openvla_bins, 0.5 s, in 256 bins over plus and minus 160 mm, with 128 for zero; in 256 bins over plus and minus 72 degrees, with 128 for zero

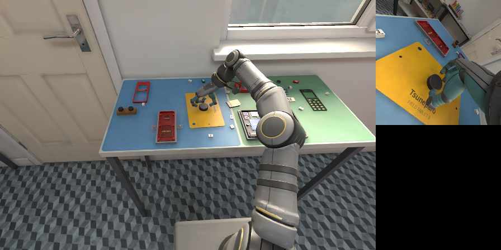R 64 -76 757, 0 67 74, -100 7 -7, 31, tips 13 9 91, 13 70 92, 5 36 62. Base. Head -3 48. Camera 1326, 0 -67 -74

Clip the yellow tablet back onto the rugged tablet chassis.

128 132 133 128 128 128 100 128 128 128 128 128 128 128 128 128 128 128 128 128 128
